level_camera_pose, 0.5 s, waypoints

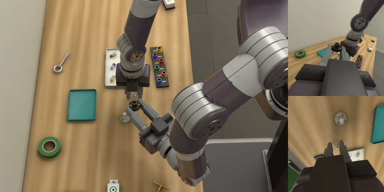R -49 1203 803, 0 100 0, -100 0 6, 24. L -38 1060 661, -62 1 78, 78 0 62, 28. Camera 2088, -1 83 55, 100 2 0
R488801451500600500400500506024 L490765415438501578578500562028

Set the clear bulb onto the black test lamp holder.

R488806451500600500400500504024 L490765415438501578578500562000
